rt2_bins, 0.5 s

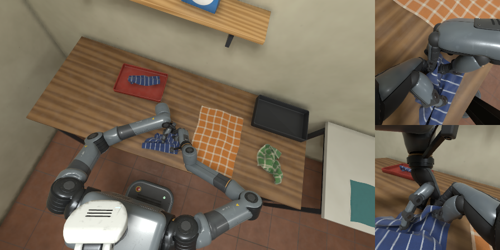R 517 -50 68, 9 49 -87, 99 7 14, 0, tips 16 37 124, 24 50 125, 6 47 125, -14 42 56. L 480 -18 45, -76 -1 -65, -60 40 69, 58, tips 16 -10 123, 27 -84 125, 6 -84 125, -13 -41 67. Base. Camera 201 -104 1146, 35 0 -94, 30 -95 11

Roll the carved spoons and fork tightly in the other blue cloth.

0 128 128 128 128 128 128 255 128 128 128 128 128 128 128 128 128 128 128 128 124 141 133 131 125 147 101 128 128 128 128 128 128 128 128 128 128 128 128 128 128 128
